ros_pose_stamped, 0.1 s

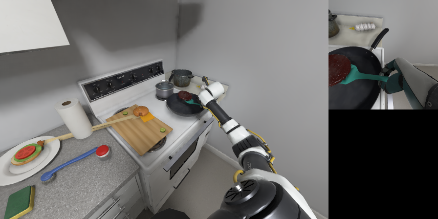R 481 -639 106, 46 17 -87, -8 -97 -23, 8, tips 15 36 124, 22 60 125, 6 57 124, -11 43 56, -22 42 51. Base. Head -33 37. Camera 72 -54 589, 66 -43 -61, -54 -84 0
pose: {position: {x: 0.4810, y: -0.6386, z: 0.1056}, orientation: {x: -0.964, y: 0.069, z: -0.234, w: 0.103}}
gripper: {position: 0.0076}
thumb: {thumb_x: 0.0148, thumb_y: 0.0358, thumb_z: 0.1239}
index: {index_x: 0.0224, index_y: 0.0600, index_z: 0.1254}
middle: {middle_x: 0.0060, middle_y: 0.0569, middle_z: 0.1243}
ring: {ring_x: -0.0106, ring_y: 0.0435, ring_z: 0.0556}
little: {little_x: -0.0221, little_y: 0.0420, little_z: 0.0508}
base: {forward: 0.0000, left: 0.0000, turn_left: 0.000}
head: {pan: -0.576, tilt: 0.646}

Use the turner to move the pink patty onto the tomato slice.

pose: {position: {x: 0.4815, y: -0.6359, z: 0.1064}, orientation: {x: -0.964, y: 0.064, z: -0.238, w: 0.105}}
gripper: {position: 0.0000}
thumb: {thumb_x: 0.0200, thumb_y: 0.0558, thumb_z: 0.1159}
index: {index_x: 0.0202, index_y: 0.0413, index_z: 0.1173}
middle: {middle_x: 0.0060, middle_y: 0.0535, middle_z: 0.1227}
ring: {ring_x: -0.0108, ring_y: 0.0438, ring_z: 0.0553}
little: {little_x: -0.0217, little_y: 0.0415, little_z: 0.0519}
